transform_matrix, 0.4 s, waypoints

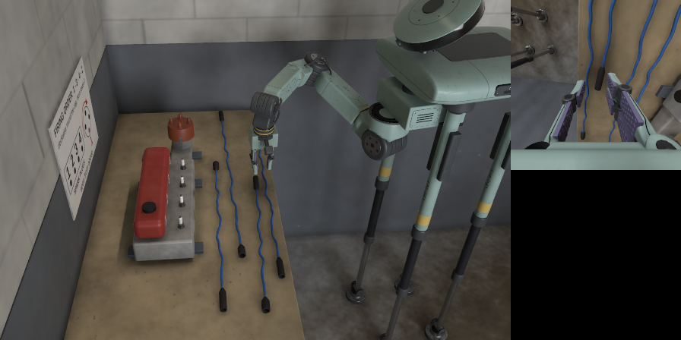R 617 -75 114, -2 -12 -99, 100 -6 -1, 36. Base. Camera 1009 1198 1091, -22 -77 -60, -96 27 2
matrix: 0.055 0.998 -0.021 0.617 0.992 -0.057 -0.117 -0.075 -0.118 -0.014 -0.993 0.114; gripper: 0.036
base: 0.000 0.000 0.000

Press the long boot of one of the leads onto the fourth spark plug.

matrix: 0.221 0.975 -0.034 0.635 0.965 -0.224 -0.135 -0.101 -0.139 -0.003 -0.990 0.089
